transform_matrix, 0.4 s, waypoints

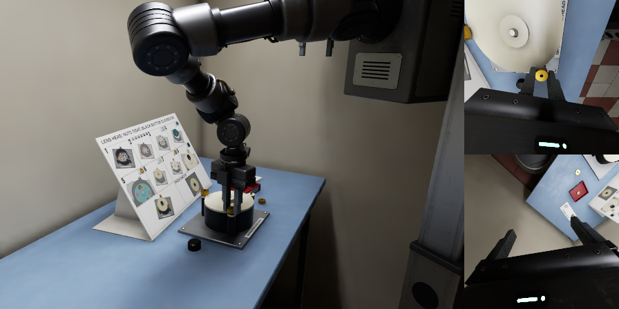R 457 -21 488, 0 0 -100, 0 100 0, 110. L 235 420 92, 0 0 -100, -91 -41 0, 23. Base. Camera -455 808 479, 84 -47 -29, -48 -88 2
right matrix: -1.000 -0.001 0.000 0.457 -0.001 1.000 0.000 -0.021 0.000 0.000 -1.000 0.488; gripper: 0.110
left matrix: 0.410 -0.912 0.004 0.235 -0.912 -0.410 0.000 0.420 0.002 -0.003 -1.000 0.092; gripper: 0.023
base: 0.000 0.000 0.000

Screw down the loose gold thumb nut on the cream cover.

right matrix: -1.000 -0.001 0.000 0.456 -0.001 1.000 0.000 -0.021 0.000 0.000 -1.000 0.488
left matrix: -0.143 -0.990 0.003 0.235 -0.990 0.143 -0.001 0.421 0.001 -0.003 -1.000 0.093; gripper: 0.033
